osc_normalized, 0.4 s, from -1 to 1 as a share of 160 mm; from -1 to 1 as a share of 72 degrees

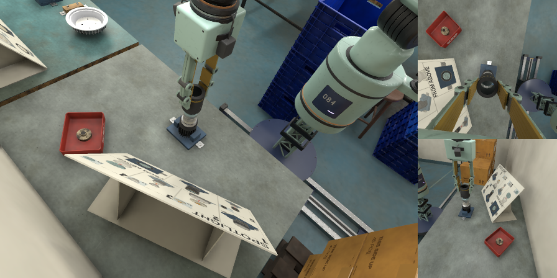R 706 -310 205, 1 -1 -100, -100 1 -1, 58. Base. Camera 1058 -58 678, -49 -23 -84, -66 73 19

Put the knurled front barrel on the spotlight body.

[-0.001, -0.002, -0.015, 0.000, 0.000, 0.000, 0.45, 0.000, 0.000, 0.000]
